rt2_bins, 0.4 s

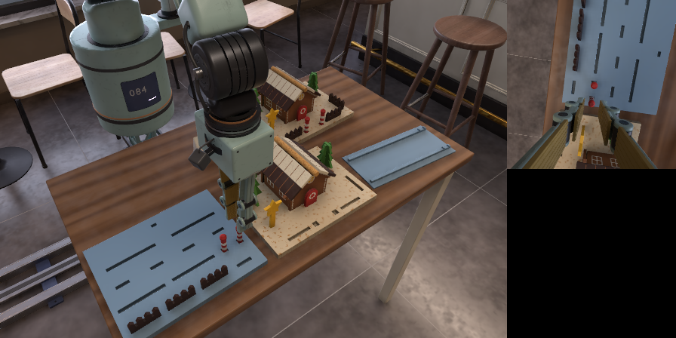R 859 -71 105, 0 0 -100, -100 -2 0, 29. Base. Camera 1289 -323 723, -59 40 -70, 57 82 -1

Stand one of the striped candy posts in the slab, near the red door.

0 128 128 98 128 128 128 212 128 128 128
